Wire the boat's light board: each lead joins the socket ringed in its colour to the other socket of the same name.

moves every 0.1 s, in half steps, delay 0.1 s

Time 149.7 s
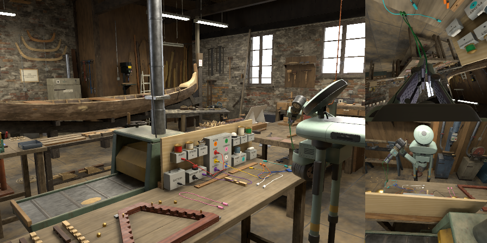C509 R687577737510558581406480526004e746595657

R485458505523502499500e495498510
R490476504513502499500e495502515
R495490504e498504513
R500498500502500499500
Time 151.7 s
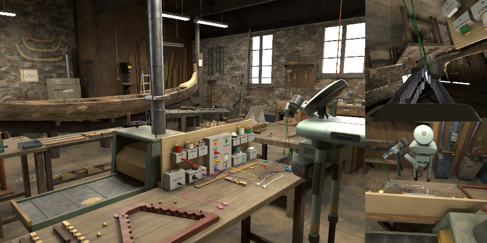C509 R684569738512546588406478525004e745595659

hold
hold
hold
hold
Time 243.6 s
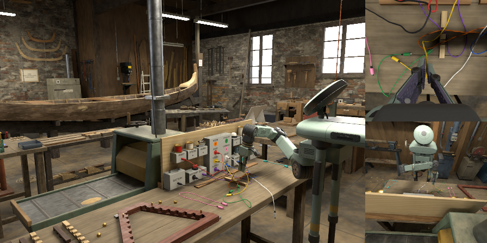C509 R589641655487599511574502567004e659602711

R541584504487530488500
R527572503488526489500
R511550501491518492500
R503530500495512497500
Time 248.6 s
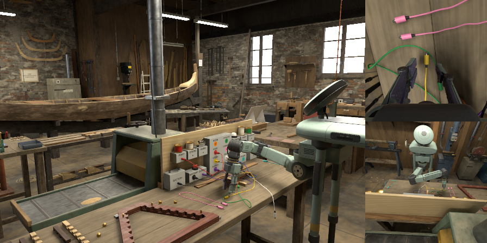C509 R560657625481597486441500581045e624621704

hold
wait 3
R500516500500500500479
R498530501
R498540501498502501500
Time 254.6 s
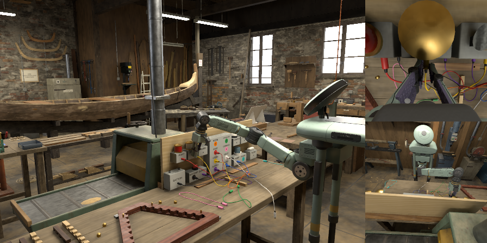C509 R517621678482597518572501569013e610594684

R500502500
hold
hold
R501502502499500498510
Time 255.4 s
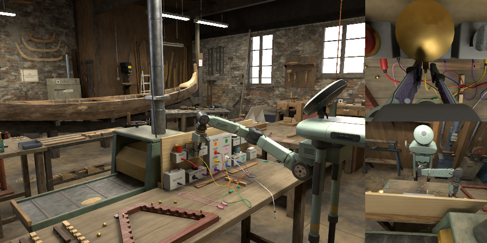C509 R517621678483597517573501569019e610594684

R502474496
R514464483500502500500e504474489
R532464464499506498500e516472497
R558476447497518497500e529476512
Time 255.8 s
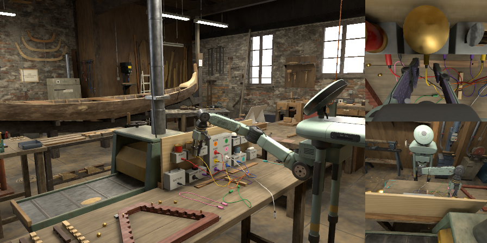C509 R519616676483597517573501568039e610592682

R580494436493532495500e535484522
R599514440491548492500e546492534
R619530455486562491500e559498547
R623544483483570493500e574508558
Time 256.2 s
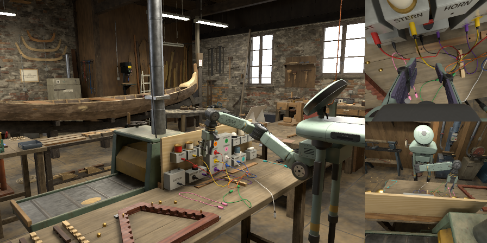C509 R537616663491598516589501546045e618588687

R621558511482576494500e590520567
R604572532480572496500e596532568
R586590542482566497500e592542563
R562604538485552497500e577550552
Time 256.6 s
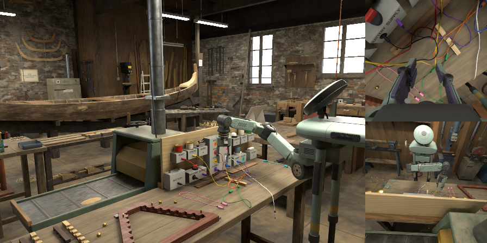C509 R560629666498600506600502497045e636591700

R542610530489536499500
R522600516494518500500
R508584506
R501562502
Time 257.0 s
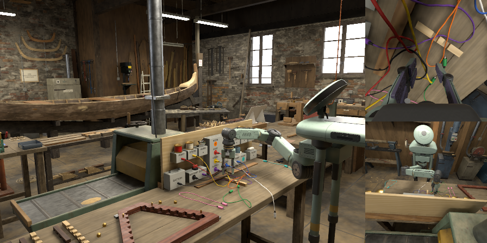C509 R568651671499600500597501474045e649602709

R500540500
R500522500
R500508500500502500500
hold
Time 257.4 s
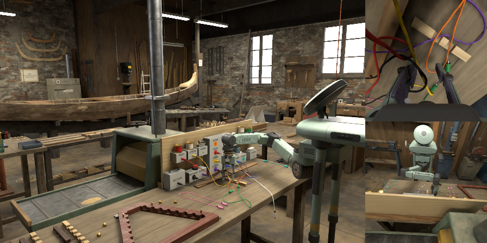C509 R568659671500600500596500474045e649608711

R500498500500500500500
hold
R500500500
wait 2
R500514500500506500483e503498500
R503530500500512500500e504504502
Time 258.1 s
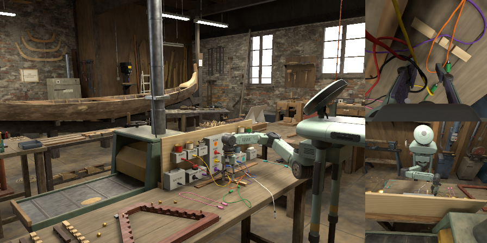C509 R568658671500600500596500474045e649608711

R504540499500512500500e504514505
R504544499500510500500e501518504
R502534499e500512503
R500520500
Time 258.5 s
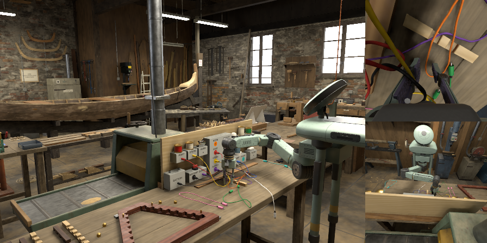C509 R569666671500600500594500466028e649610711

hold
hold
R500504500499500498472
hold
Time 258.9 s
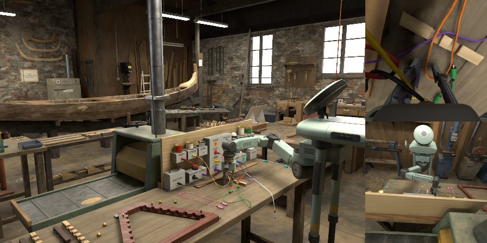C509 R568668671500600500594500465028e649611712

R500504500500500500500
hold
hold
hold
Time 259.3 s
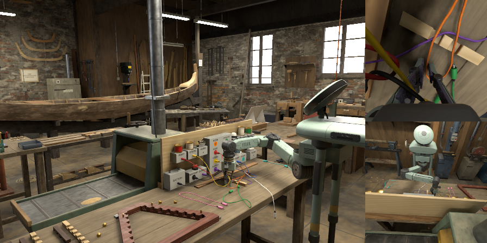C509 R568668671500600500594500465007e649611712

hold
hold
hold
hold
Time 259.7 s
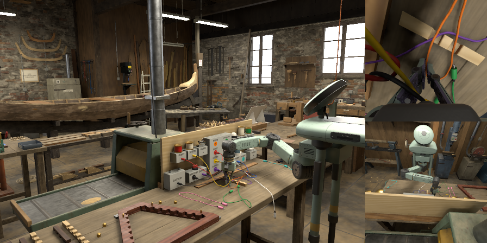C509 R568669671500600500594500465003e649611712

R502488499
R504472499
R506446498
R506426498
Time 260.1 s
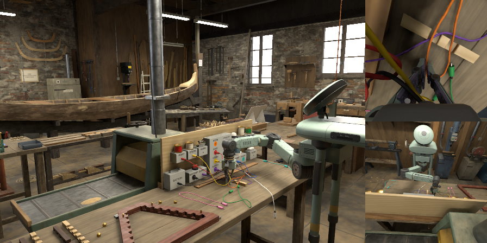C509 R569665671500600500594500465003e650610711

R509414498e505456488
R510408496e509452486
R516398497506496500500e508446482
R524392500513488502500e514442480
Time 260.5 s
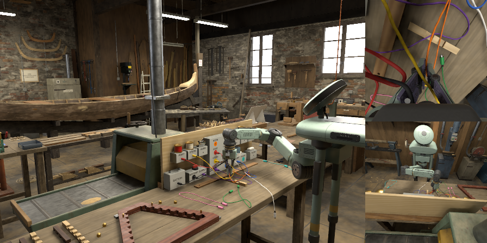C509 R570645670504600500595497467003e649599708

R539380503525480510500
R555374505535474522500
R510490499501500502500 B500500500
hold
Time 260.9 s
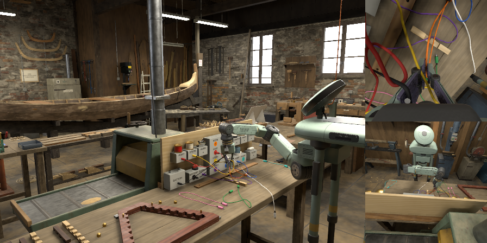C509 R570640670512599504596489474003e645595705

hold
R513486502
hold
R508486501
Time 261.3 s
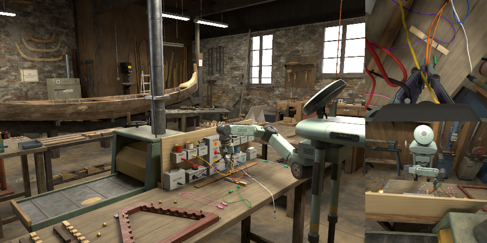C509 R570640670516599503596485475003e641595704

hold
R506488500
R506488500
R504490499
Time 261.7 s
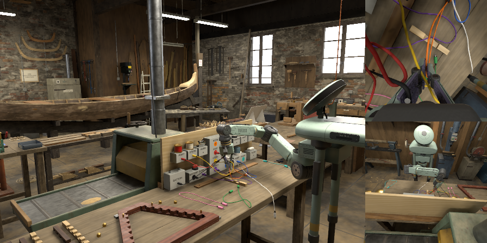C509 R569641670516599504596486475003e641595704

R506490500
R503492500
hold
R503492500
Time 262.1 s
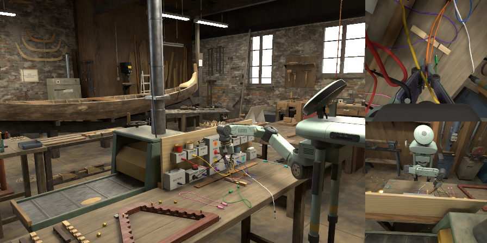C509 R569641670514599504596487475003e641596704

R503494500
R503494500501502507500
hold
hold
